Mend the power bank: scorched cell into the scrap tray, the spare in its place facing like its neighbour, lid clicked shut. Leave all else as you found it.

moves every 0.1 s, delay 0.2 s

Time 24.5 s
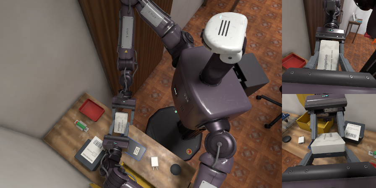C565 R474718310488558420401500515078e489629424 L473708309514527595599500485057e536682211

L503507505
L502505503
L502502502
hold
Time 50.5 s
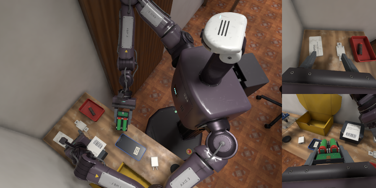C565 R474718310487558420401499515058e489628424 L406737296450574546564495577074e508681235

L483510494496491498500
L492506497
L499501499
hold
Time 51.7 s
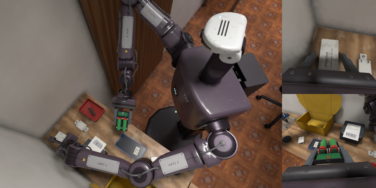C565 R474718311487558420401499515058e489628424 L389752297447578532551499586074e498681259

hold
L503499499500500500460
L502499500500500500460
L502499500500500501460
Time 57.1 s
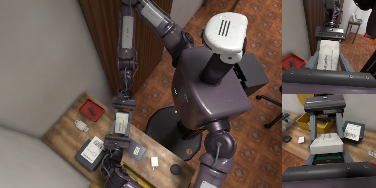C565 R474718310487558420401499515058e489629424 L474710310514526596599500485057e537684211

L502507506
L503509508
L503510508
L502504503
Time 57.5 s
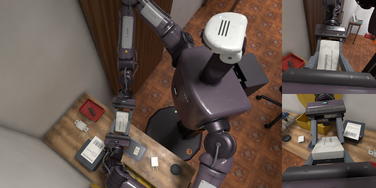C565 R474719311488559421401499515058e489629425 L474712312513525596599500486057e537685212

L501497498
L501493496
L501492495
hold
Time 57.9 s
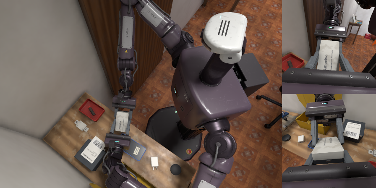C565 R474718311488559420401499515058e489628424 L474711312514525596599500486057e537685211

hold
L501497499
hold
R501501503500500500520
hold
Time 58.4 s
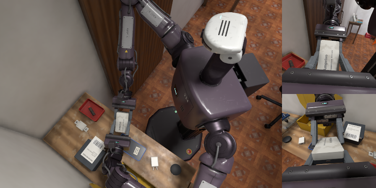C565 R474717310488558419401499515058e489628424 L475710311513526596599500486057e537684211

hold
hold
hold
hold
L499498500
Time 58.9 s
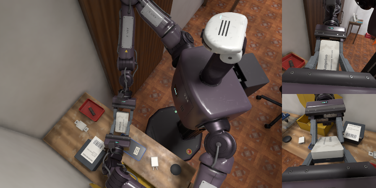C565 R474717310488558420401499515078e489629425 L475710310513526596599500486057e537684211

L487493497497495499500
L474488495495490498500
L467491497493487497500
L463497500492485496500
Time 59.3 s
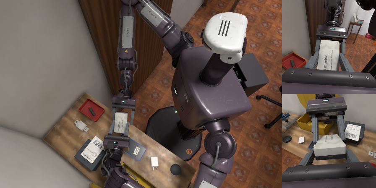C565 R474717310488558419401499515078e489629425 L470708309508529595600499492057e536683211

L461503501492484496500
L460508499492484496500
L460512497492484496500
L460517495492484496500
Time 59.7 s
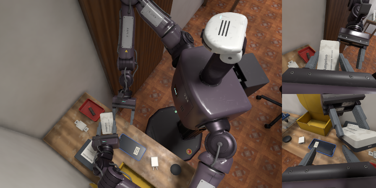C565 R474718310488558419401499515078e489629425 L453708309490540591599493514057e530682214

L460521493492484497500
L460523492492483497500
L461525491492483496500
L460525491491484496500
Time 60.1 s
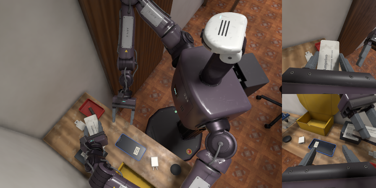C565 R474718310488558419401499515078e489629425 L434716307471552581592491539057e523683220

L460524491491484496500
L461525491492484496500
L461525490492484496500
L461524490491484497500
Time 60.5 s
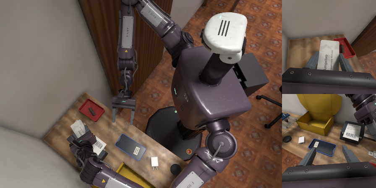C565 R474718310488558419401499515078e489629425 L416728303457564564579491561057e513682229

L462524490491484497500
L463524490492484496500
L469525491493486497500
L476524493494490498500
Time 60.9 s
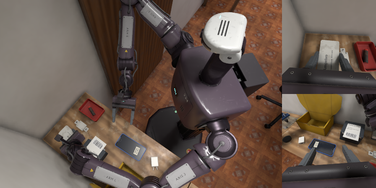C565 R474718310488558420401499515078e489629425 L398739299448573544561496579057e503681244

L488521496496494499500
L498516498498498500521
L503509498
L503502499
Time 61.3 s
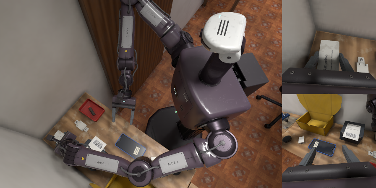C565 R474718311488558419401500515078e489629425 L388750297446578531550500586057e498681257

hold
hold
hold
hold
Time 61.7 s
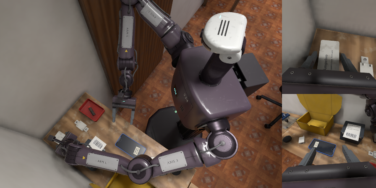C565 R474717311488558419401499515078e489629425 L388751297446578531550500586078e498681257

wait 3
R502500499
hold
hold
R501499499
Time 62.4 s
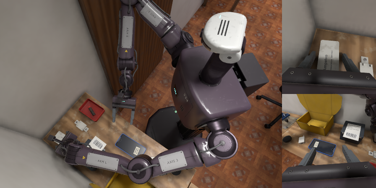C565 R474718310488558419401499515078e489629425 L388751297446578531550500586078e498681257

hold
L505497499
L514485497501500500500e508505480
L524472493e515505464
L533467497
L539469508
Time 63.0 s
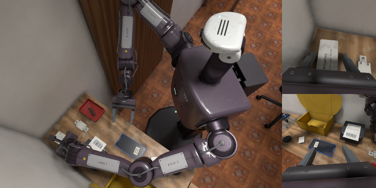C565 R474718311488558419401500515078e489629425 L392747296446578532550500586078e502683247

L539472515
L535476516
L528481514
L521487510
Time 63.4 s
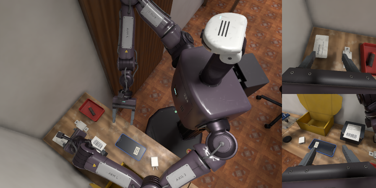C565 R475717310488558419401499515078e489629425 L408734299445577532550500586078e509683235

L513492505500500500500
L506496502
hold
hold
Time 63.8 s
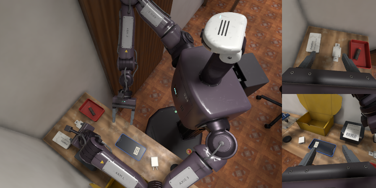C565 R474718310488558419401499515078e489629424 L415729303445577532550500587078e510683233

hold
hold
hold
L500500500
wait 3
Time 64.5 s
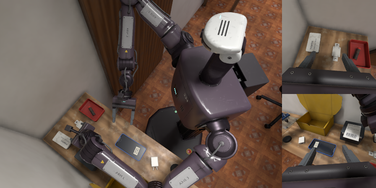C565 R474718310488558419401499515078e489629424 L415729303445577532550500586078e510683233

hold
hold
hold
L501499500
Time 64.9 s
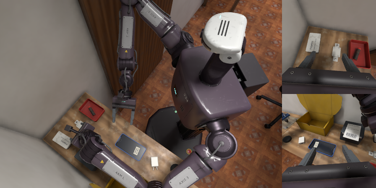C565 R474718310488558419401499515078e489629425 L415729303445577532550500586078e510683233

hold
hold
hold
hold
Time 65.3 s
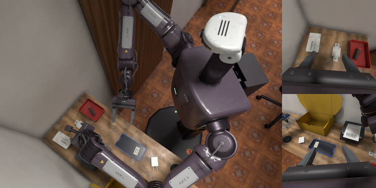C565 R474718310488558419401499515078e489629425 L415729303445577532550500586078e510683233

done
